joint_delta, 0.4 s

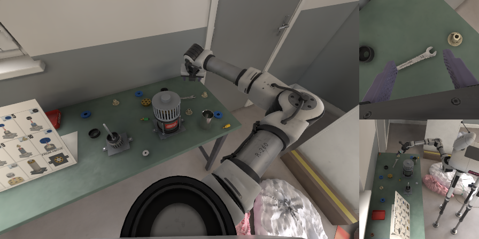R joints 57 100 -90 98 -107 67 53, 883 -78 167, 56 -5 -83, -10 -100 0, 68. Torso joints 611. Base. Camera 246 -1 597, 63 -1 -77, -2 -100 0

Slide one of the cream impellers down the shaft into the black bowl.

R485447446388446455497500 B500500500
